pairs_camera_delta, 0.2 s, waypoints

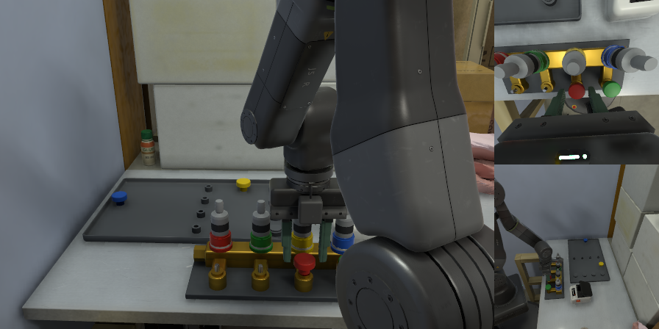R 91 139 696, 1 92 39, 100 -1 -1, 44. Base. Camera 1228, -1 -92 -39

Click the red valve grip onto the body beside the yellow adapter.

position x=+1 y=-5 z=-3 | base forward=+0 left=+0 turn_left=+0.0
